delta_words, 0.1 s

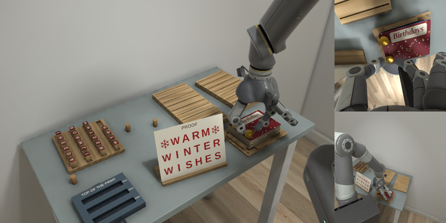R 235 613 737, 0 100 0, 96 0 28, 30, tips 0 -28 175, 30 119 162, 0 26 178, -30 123 159. Base. Camera 692, -1 60 80, 100 2 0

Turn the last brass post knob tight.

R left 1 up 3 ccw 24t500500500i500505495m500500500r500502498 B500500500
